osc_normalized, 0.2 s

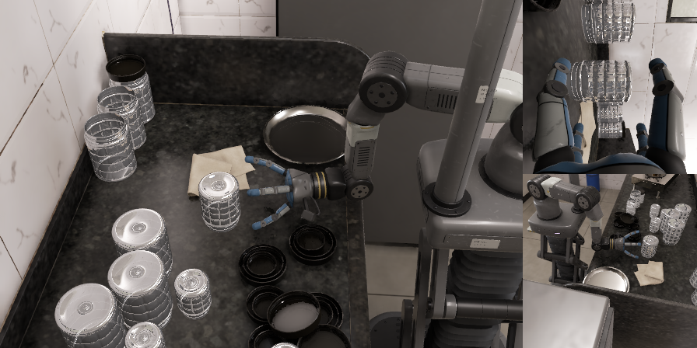R 45 526 74, -21 98 -1, 70 15 70, 126, tips 0 -73 123, 72 0 123, 0 72 123, -72 0 123. Camera -844 416 990, 72 7 -69, 8 -100 -2

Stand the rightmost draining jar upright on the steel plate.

[-0.044, 0.143, -0.032, 0.000, 0.000, 0.000, -1.00, 0.000, 0.000, 0.000, 0.000, 0.000, 0.000, 0.000, 0.000, 0.000, 0.000, 0.000, 0.000]
